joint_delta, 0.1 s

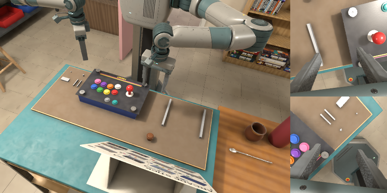R joints 88 44 -78 131 -85 99 -40, 456 -185 182, 0 0 -100, -80 -59 0, 80. L joints 100 45 -96 117 -83 87 -113, 535 212 182, 0 -1 -100, -8 -100 1, 80. Torso joints 710. Base. Camera 1128 320 825, -62 -15 -77, -32 94 8

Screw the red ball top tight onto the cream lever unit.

L501505500500500503495500 B500500500
